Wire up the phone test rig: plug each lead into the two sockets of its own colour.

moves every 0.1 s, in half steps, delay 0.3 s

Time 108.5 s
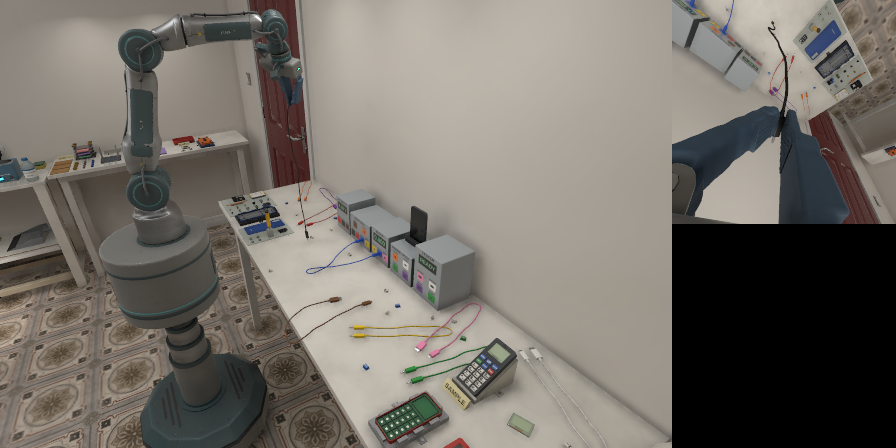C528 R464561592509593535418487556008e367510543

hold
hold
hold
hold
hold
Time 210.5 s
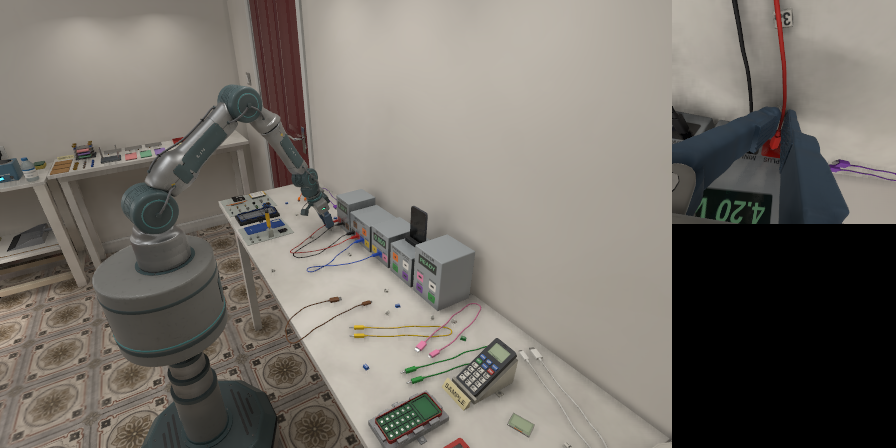C528 R489689603530593522456493590007e427551552

hold
R531486515
hold
hold
R515490506505500493503
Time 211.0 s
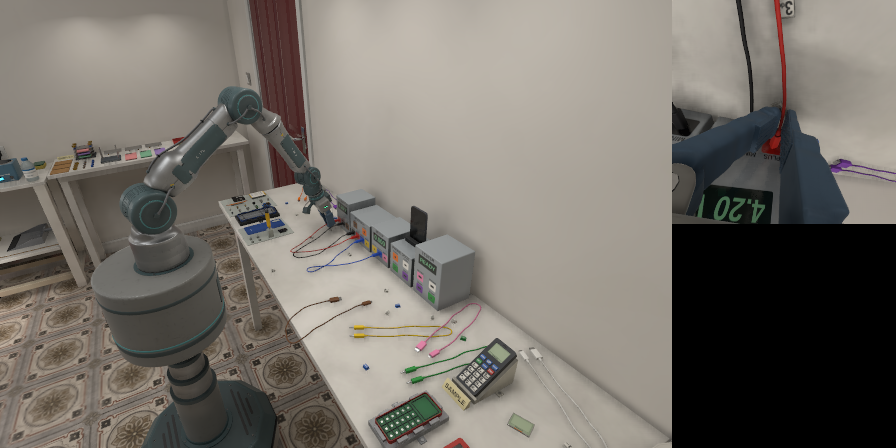C528 R490688604528594521456494590007e428553553

R500494498
R491492495503502495500
R487486494
R475470486
R468458479
R468450469
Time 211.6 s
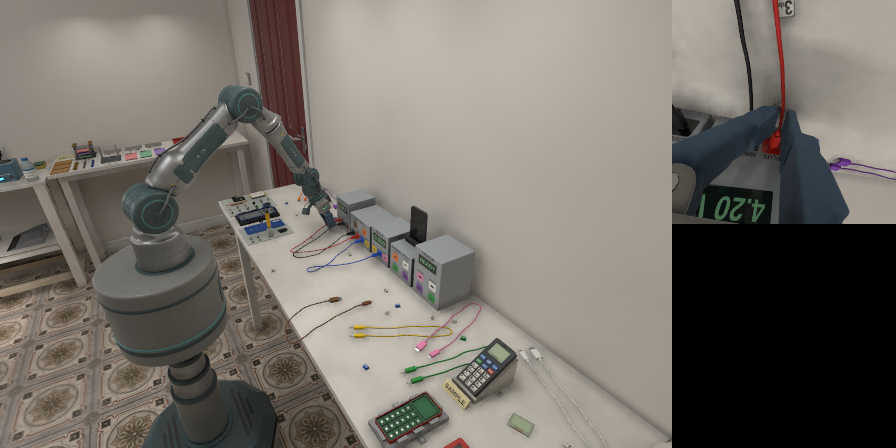C528 R490688604530593522456493590010e427551552

R476452455500500502500
R486460429501502504500
R491472414501504506500
R495484436
hold
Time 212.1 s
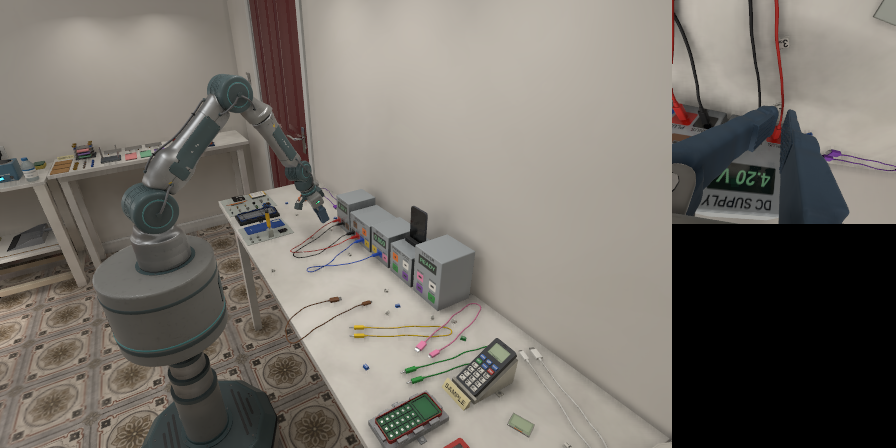C528 R484679598531592522457493590010e421541547

hold
hold
hold
R500496451499504504521
R502494406499506508500
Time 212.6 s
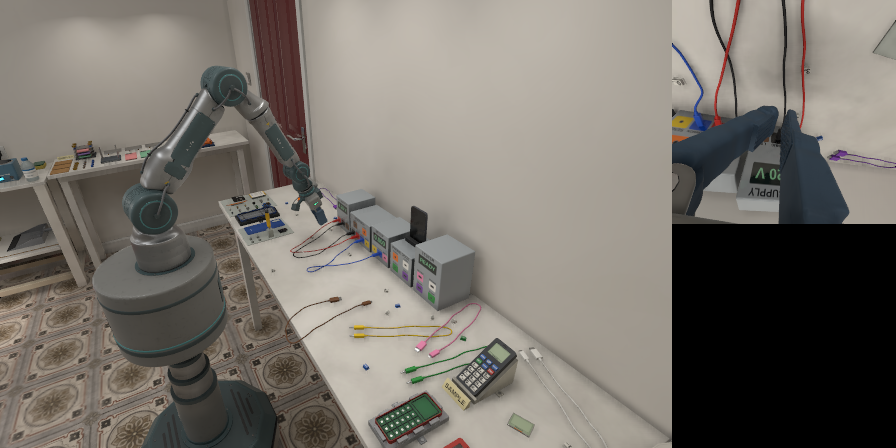C528 R482675586529593522458491590010e420536540

R506494379502508510500
R506496381502506510500
R505500384502506510500
R505502384502506512500
R505502384502508512500
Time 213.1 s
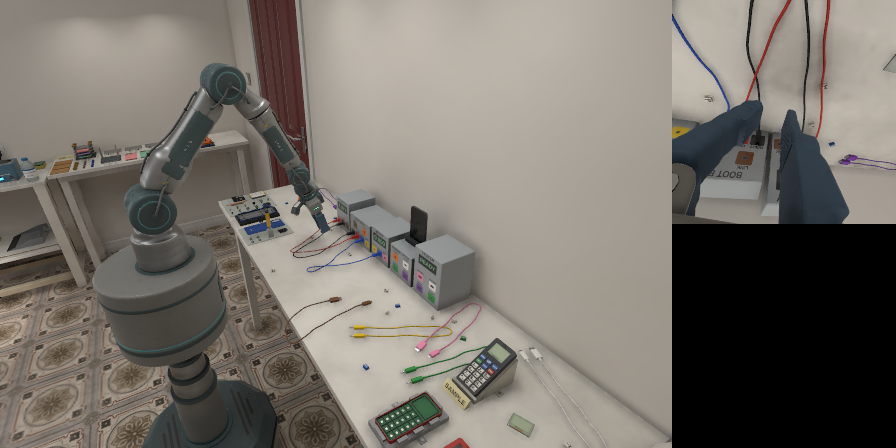C528 R483675572525594521462489592031e422533532

R505500384502508512500
R503500384502508510500
R503500384502506510500
R503502386502506510500
R503502386500506510500
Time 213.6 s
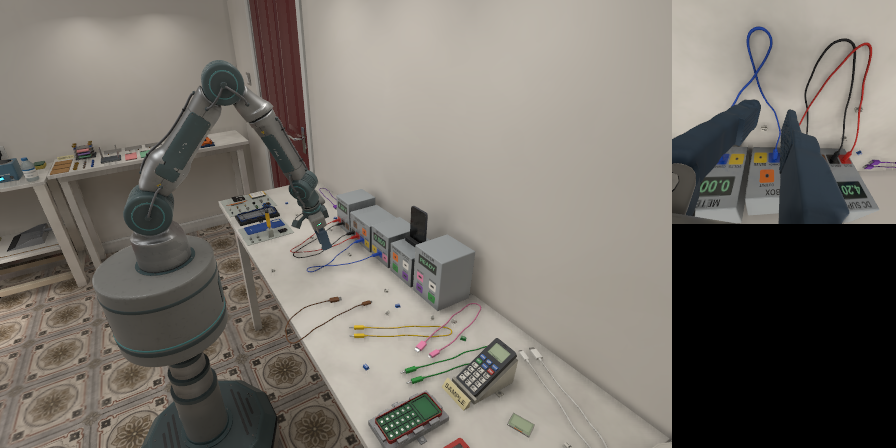C528 R485675543518596523469483594031e426531515

R503502388500506510500
R505500388502506510500
R506504390502506510500
R506508393501506508500
R505516408501504506500
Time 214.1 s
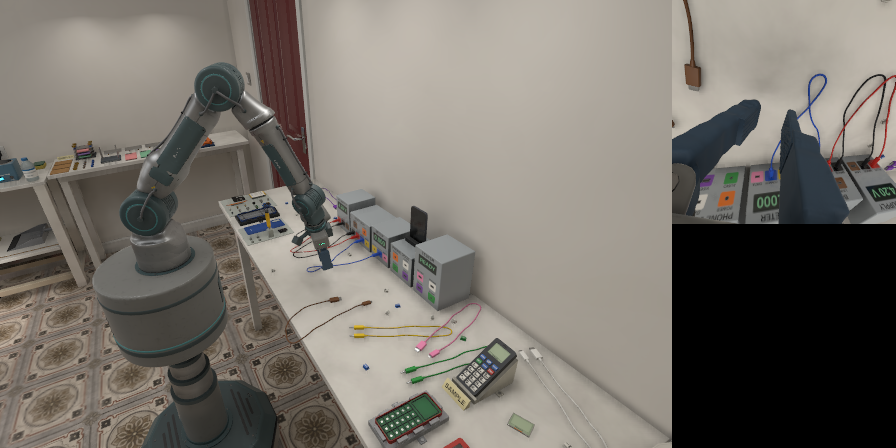C528 R486675515510596524475479595031e430531498

R506524426501504504500
R504534453
R504536477498500502500
R503522493
R500506500
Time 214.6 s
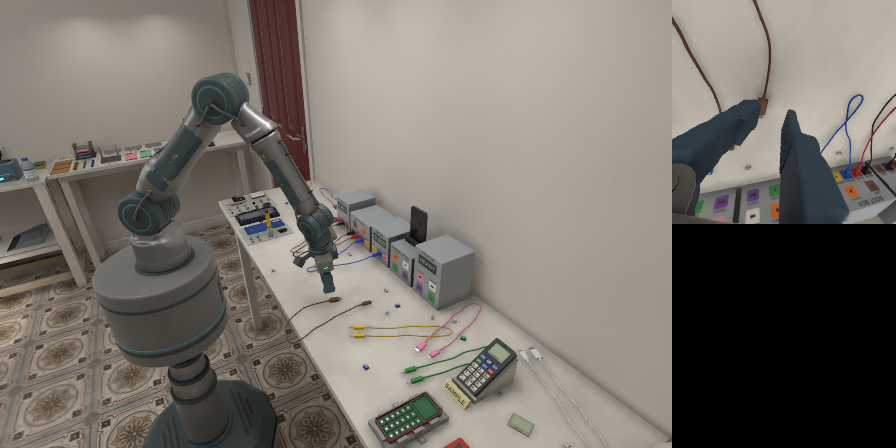C528 R488679490505596527481475595031e434536483

hold
hold
R498498500
hold
hold
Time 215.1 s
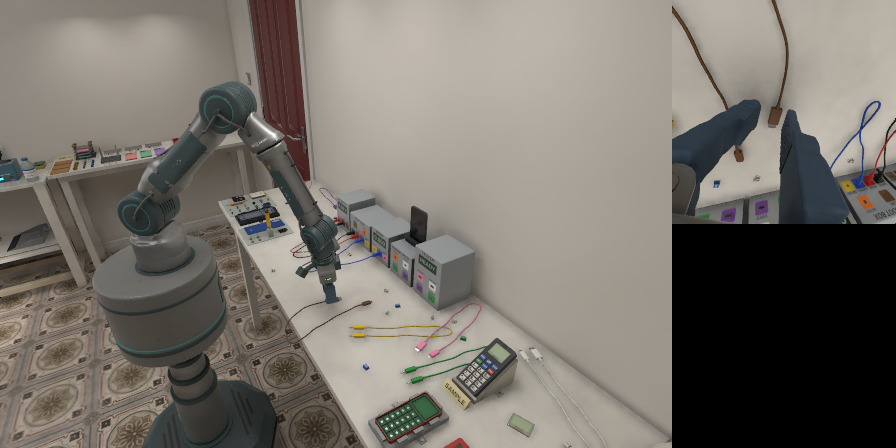C528 R489684486504596526481475595031e437540481

R496498503
hold
R496498503
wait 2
R505514507500502500488
R510530512
R510536512500502500500
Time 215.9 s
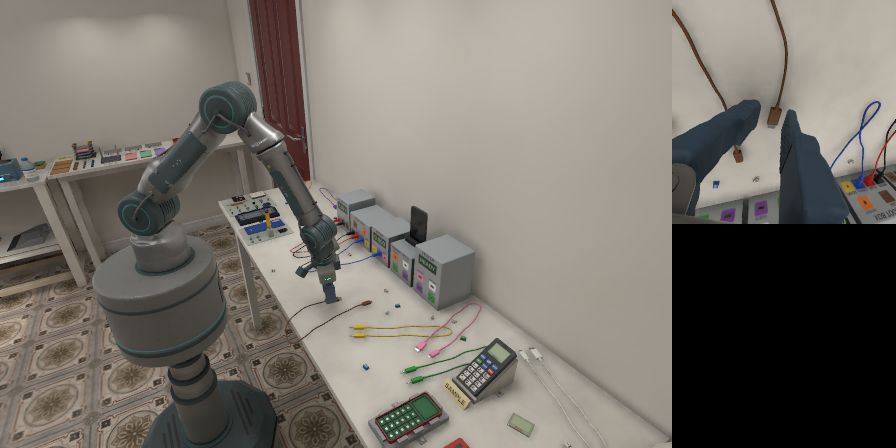C528 R488684487504596526481475595031e437540481

R505528507
R501520504
R499516504
R498510502
R498508502
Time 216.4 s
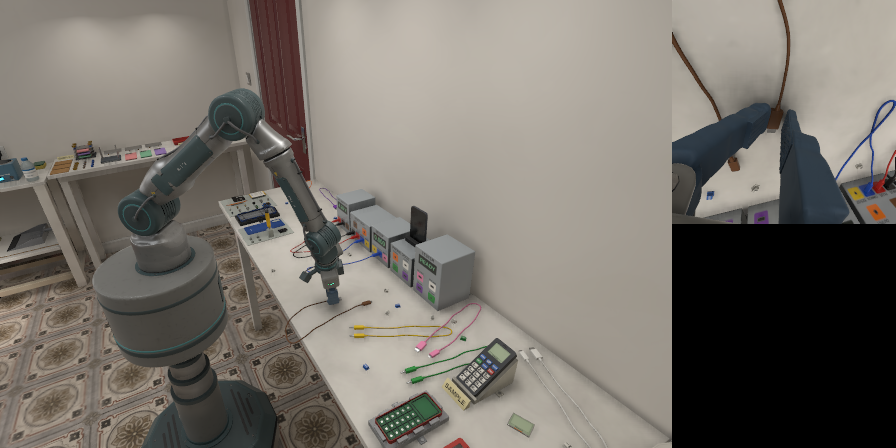C528 R491690489504596526482475595019e442545482

R498510502
hold
hold
R498510502500500498494
hold
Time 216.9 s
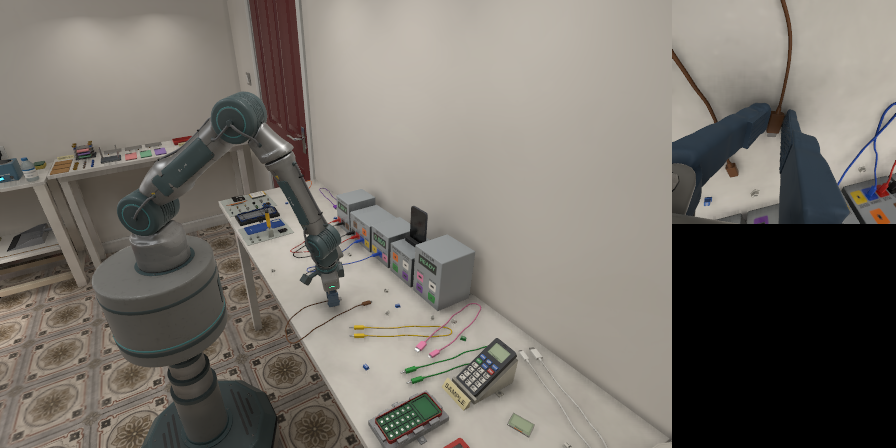C528 R491692489504596526483475595019e443547482

hold
hold
hold
R498510502500500498497
R498504502
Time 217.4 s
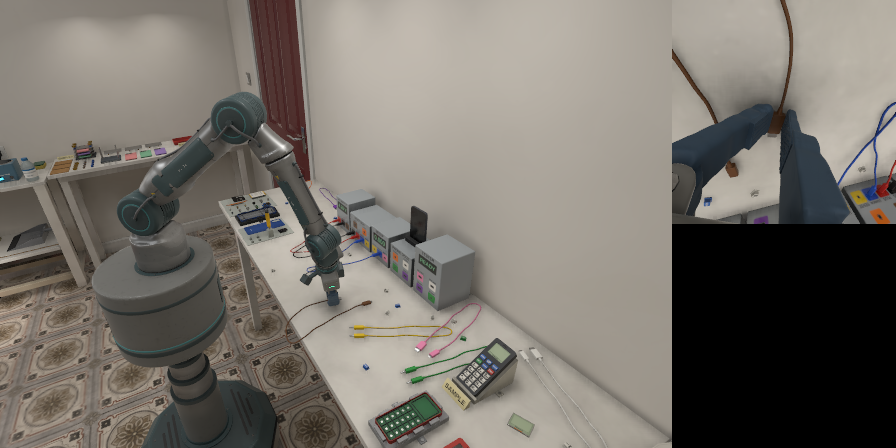C528 R491692489504596526483475595015e443547481

R498496502
R498482502
R496464503
R496460501
hold
hold
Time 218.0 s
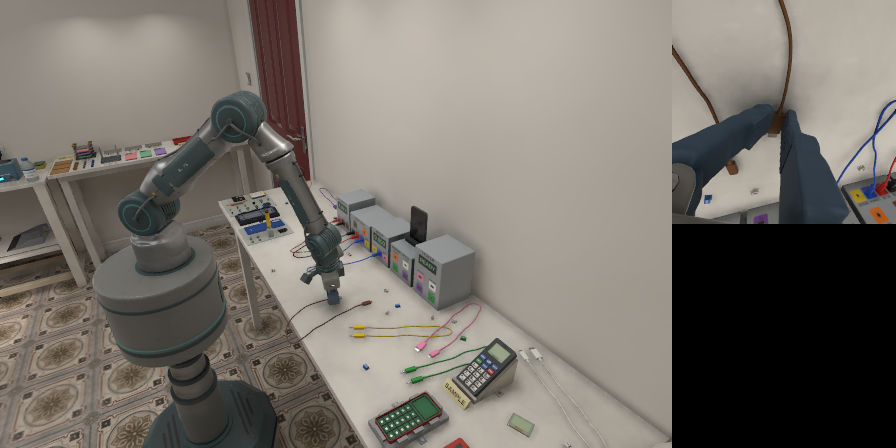C528 R491691489505596526483475595015e443546482

R498498500
hold
hold
hold
R494472515500500500492
R491444532500500500492
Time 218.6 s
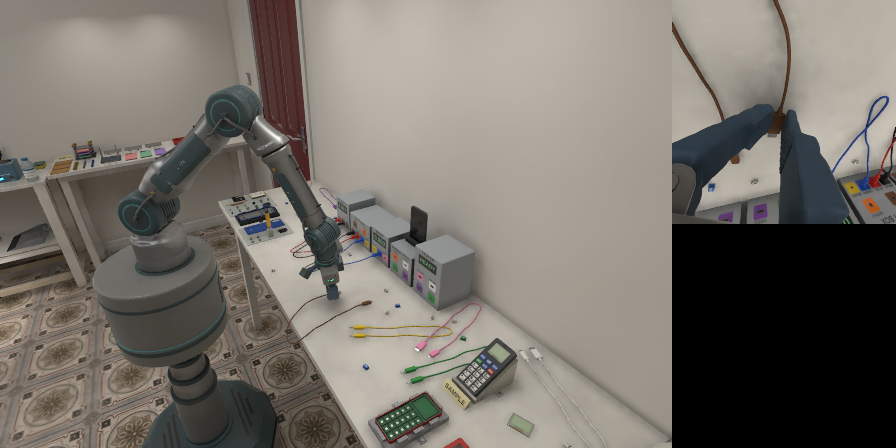C528 R491687489505596526482475595015e440543482

R486416551500500500492
R482406560502498500500
R478400573502494500500
R475400581502490502500
R473404590502490502500
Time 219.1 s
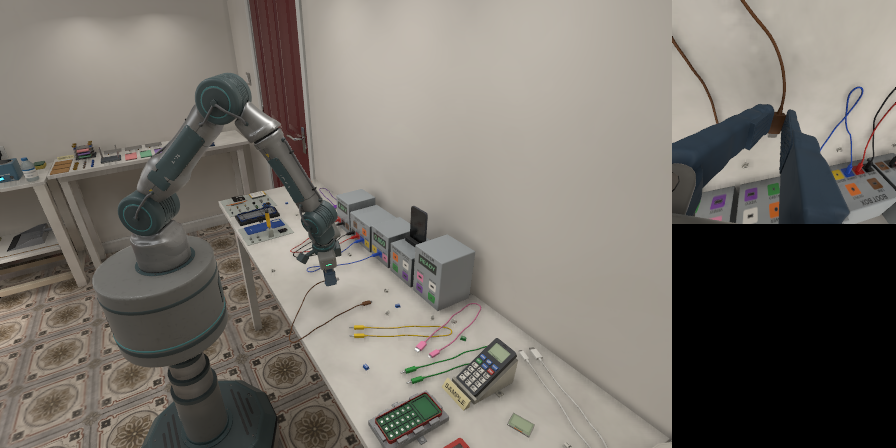C528 R489675496505596526483475595014e434536486

R470410596504488501500
R469426607504488501500
R471442616504486501500
R477464626504486501500
R478484632504486501500
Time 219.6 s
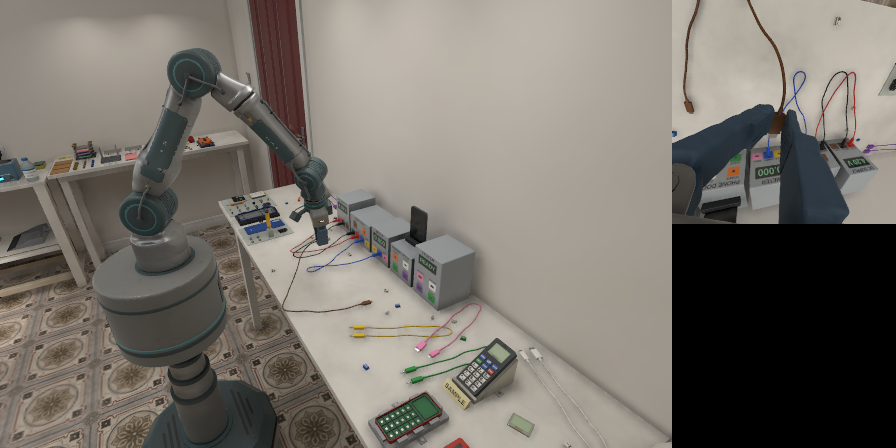C528 R483652518503596528475474593014e417522497

R482510631504488501500
R487530628504488501500
R494554621504488501500
R501570611506488501500
R508582604506492499500
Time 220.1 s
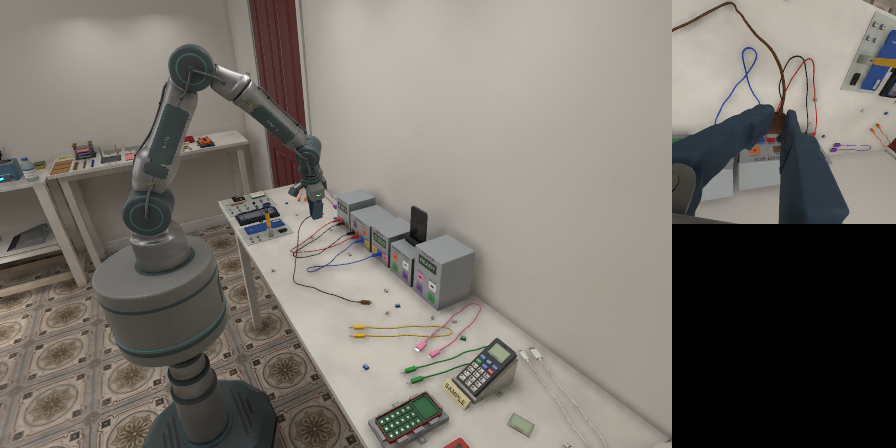C528 R478647549499596529465472589014e411520509

R516588595504494499500
R531592584
R545590572504498499500
R554580556
R554566542
